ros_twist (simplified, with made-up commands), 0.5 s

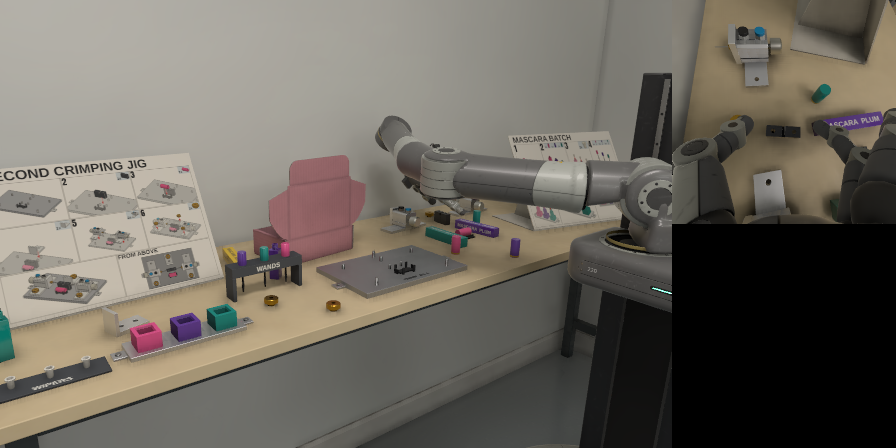R -68 -645 919, -63 13 -76, 12 99 7, 82, tips 0 -54 176, 30 125 157, 0 51 178, -30 125 157. Base. Camera 1120 454 1283, -56 -78 -27, -81 58 0

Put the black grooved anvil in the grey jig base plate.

twist: {linear: {x: 0.005, y: 0.010, z: -0.062}, angular: {x: 0.00, y: 0.00, z: 0.00}}
gripper: {position: 0.065}
thumb: {thumb_x: 0.000, thumb_y: 0.010, thumb_z: 0.000}
index: {index_x: 0.000, index_y: 0.000, index_z: 0.000}
middle: {middle_x: 0.000, middle_y: -0.010, middle_z: 0.000}
ring: {ring_x: 0.000, ring_y: 0.000, ring_z: 0.000}
cmd_vel: {linear: {x: 0.000, y: 0.000}, angular: {z: 0.000}}
